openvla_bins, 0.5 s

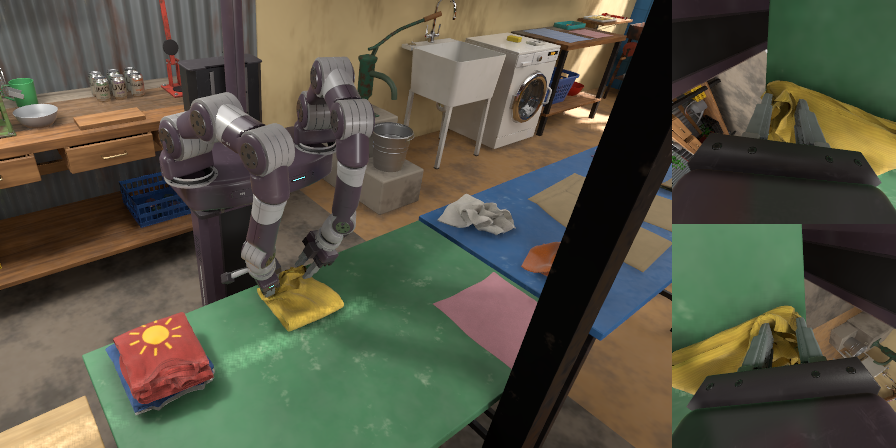R -192 169 1308, -6 47 88, -52 -77 37, 34. L -91 129 1386, -50 64 59, 51 76 -39, 34. Base. Camera 1709, 6 -84 -55

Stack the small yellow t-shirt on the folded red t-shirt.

116 114 138 128 128 128 93 117 115 138 128 127 129 92 128 128 128
